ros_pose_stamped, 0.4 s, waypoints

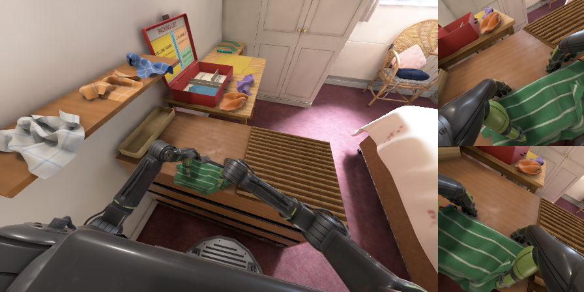R 420 67 713, -8 23 -97, 99 -10 -11, 94, tips 15 -8 124, 21 101 126, 4 102 125, -13 102 122, -27 98 106. L 437 209 714, -13 -22 -97, -99 10 11, 95, tips 15 8 124, 21 -102 125, 4 -101 125, -13 -102 122, -28 -101 104. Base. Head 12 50. Camera 96 17 1309, 63 13 -77, 21 -98 0
right_pose: {position: {x: 0.4202, y: 0.0672, z: 0.7135}, orientation: {x: -0.740, y: -0.661, z: -0.048, w: 0.115}}
right_gripper: {position: 0.0943}
right_thumb: {thumb_x: 0.0145, thumb_y: -0.0079, thumb_z: 0.1242}
right_index: {index_x: 0.0211, index_y: 0.1011, index_z: 0.1256}
right_middle: {middle_x: 0.0038, middle_y: 0.1017, middle_z: 0.1252}
right_ring: {ring_x: -0.0129, ring_y: 0.1018, ring_z: 0.1220}
right_little: {little_x: -0.0271, little_y: 0.0977, little_z: 0.1057}
left_pose: {position: {x: 0.4369, y: 0.2086, z: 0.7136}, orientation: {x: 0.670, y: -0.731, z: 0.037, w: 0.122}}
left_gripper: {position: 0.0946}
left_thumb: {thumb_x: 0.0150, thumb_y: 0.0081, thumb_z: 0.1242}
left_index: {index_x: 0.0215, index_y: -0.1016, index_z: 0.1253}
left_middle: {middle_x: 0.0038, middle_y: -0.1015, middle_z: 0.1253}
left_ring: {ring_x: -0.0127, ring_y: -0.1020, ring_z: 0.1220}
left_little: {little_x: -0.0278, little_y: -0.1013, little_z: 0.1040}
base: {forward: 0.0000, left: 0.0000, turn_left: 0.000}
head: {pan: 0.208, tilt: 0.872}

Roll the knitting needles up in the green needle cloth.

right_pose: {position: {x: 0.4126, y: 0.0686, z: 0.7133}, orientation: {x: -0.740, y: -0.661, z: -0.048, w: 0.115}}
right_thumb: {thumb_x: 0.0146, thumb_y: -0.0078, thumb_z: 0.1242}
right_index: {index_x: 0.0210, index_y: 0.1005, index_z: 0.1256}
right_middle: {middle_x: 0.0038, middle_y: 0.1013, middle_z: 0.1252}
right_ring: {ring_x: -0.0128, ring_y: 0.1012, ring_z: 0.1219}
right_little: {little_x: -0.0279, little_y: 0.1010, little_z: 0.1037}
left_pose: {position: {x: 0.4293, y: 0.2089, z: 0.7133}, orientation: {x: 0.670, y: -0.731, z: 0.037, w: 0.123}}
left_gripper: {position: 0.0948}
left_index: {index_x: 0.0214, index_y: -0.1016, index_z: 0.1253}
left_middle: {middle_x: 0.0038, middle_y: -0.1019, middle_z: 0.1253}
left_ring: {ring_x: -0.0127, ring_y: -0.1022, ring_z: 0.1220}
left_little: {little_x: -0.0279, little_y: -0.1010, little_z: 0.1046}
head: {pan: 0.206, tilt: 0.872}
